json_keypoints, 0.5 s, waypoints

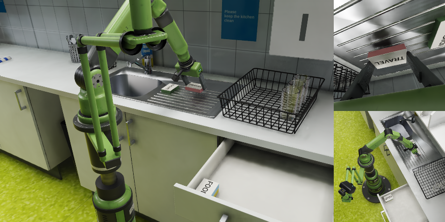R 501 158 880, 43 18 -88, -43 90 -2, 82. Camera -183 -927 1408, 39 80 -45, 89 -46 -6
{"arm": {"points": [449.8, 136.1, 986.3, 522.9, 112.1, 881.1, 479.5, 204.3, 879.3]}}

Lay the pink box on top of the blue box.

{"arm": {"points": [362.5, 1.2, 987.1, 416.8, -52.5, 882.9, 409.7, 42.8, 874.2]}}
